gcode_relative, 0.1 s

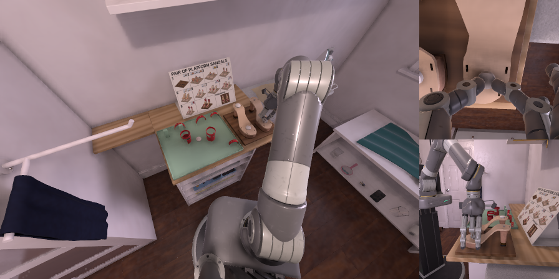R 694 -88 78, 0 0 -100, 57 -82 0, 9, tips 0 -19 175, 30 95 176, 0 13 177, -30 95 177. Camera 11 167 757, 57 9 -82, 15 -99 0

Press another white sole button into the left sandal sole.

G91 G1 X0.0 Y0.0 Z-1.4 A0.0 B0.0 C0.0 S0.0
